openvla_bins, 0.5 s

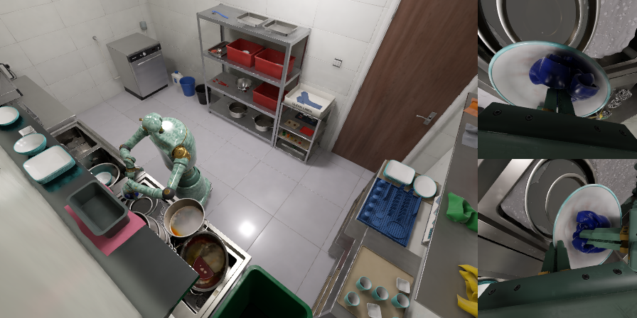R -882 207 1918, -7 93 37, 38 37 -85, 2. L -871 274 1874, -37 38 84, -87 17 -46, 5. Base. Camera 2499, 1 -65 -76

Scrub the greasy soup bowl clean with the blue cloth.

128 128 128 128 128 128 0 151 130 135 128 128 128 10 128 128 128
